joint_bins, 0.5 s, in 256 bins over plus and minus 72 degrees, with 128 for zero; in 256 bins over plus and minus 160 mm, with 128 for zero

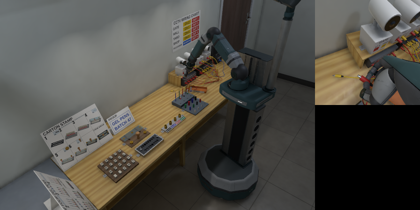R joints 94 48 99 12 56, 59 -580 143, 50 0 -87, -70 -59 -40, 0, tips 17 35 106, 19 55 108, 7 45 63. Torso joints 740. Base. Camera 1312 837 1243, -45 -67 -59, -81 59 -6

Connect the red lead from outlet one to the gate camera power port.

141 134 116 148 165 1 128 128 128 128 128 128 128 128 128 128 128 128 128
